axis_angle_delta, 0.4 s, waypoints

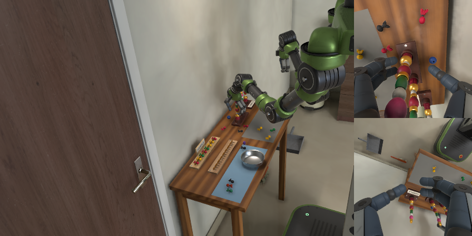R 421 -490 1029, 0 1 -100, -50 86 1, 25, tips 0 -21 129, 12 20 131, -12 20 130. L 610 -183 878, 0 0 -100, 97 -24 0, 60, tips 0 39 137, 12 -38 138, -12 -38 138. Base. Camera -116 1335 1880, 52 -68 -51, -83 -53 -15

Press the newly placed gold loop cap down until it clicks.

right position: 0.0 0.0 0.0; thumb: 0.0 0.0 0.1; index: 0.0 0.0 0.1; middle: 0.0 0.0 0.0
left position: -0.3 0.3 -2.5; rotation: 0.72 0.68 0.11 0.2; gripper: 6.0; thumb: 0.0 0.0 0.0; index: 0.0 0.0 -0.1; middle: 0.0 0.0 0.0
base: 0.0 0.0 0.0
